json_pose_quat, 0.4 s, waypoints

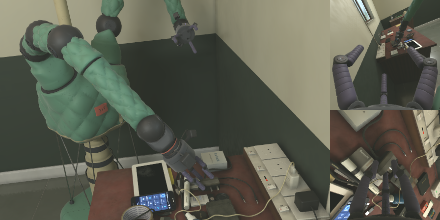R 752 -117 802, 42 40 -82, 61 54 58, 36. L 390 315 1087, 72 -69 -6, -69 -72 9, 102. Camera 1212 -733 1427, -62 65 -44, 75 65 -10
{"right": {"position": [0.752, -0.117, 0.802], "rotation": [0.115, 0.389, 0.870, 0.280], "gripper": 0.036}, "left": {"position": [0.390, 0.315, 1.087], "rotation": [0.284, 0.688, -0.242, 0.622], "gripper": 0.102}}

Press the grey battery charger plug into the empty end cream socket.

{"right": {"position": [0.738, -0.104, 0.868], "rotation": [-0.067, 0.464, 0.809, 0.355], "gripper": 0.000}, "left": {"position": [0.475, 0.224, 1.045], "rotation": [0.271, 0.624, -0.381, 0.627], "gripper": 0.097}}
